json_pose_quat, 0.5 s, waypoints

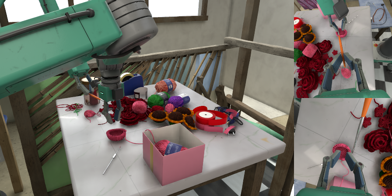R 445 46 72, 0 0 -100, 97 25 0, 17. L 405 206 129, 17 -69 -71, -97 -24 0, 7. Camera 219 -646 458, 43 82 -39, 89 -46 0
{"right": {"position": [0.445, 0.046, 0.072], "rotation": [0.000, -0.614, -0.789, -0.001], "gripper": 0.017}, "left": {"position": [0.405, 0.206, 0.129], "rotation": [0.237, 0.729, -0.568, 0.300], "gripper": 0.007}}

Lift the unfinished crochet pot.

{"right": {"position": [0.447, 0.035, 0.054], "rotation": [-0.002, -0.614, -0.789, 0.000]}, "left": {"position": [0.406, 0.205, 0.129], "rotation": [0.235, 0.730, -0.566, 0.303], "gripper": 0.000}}
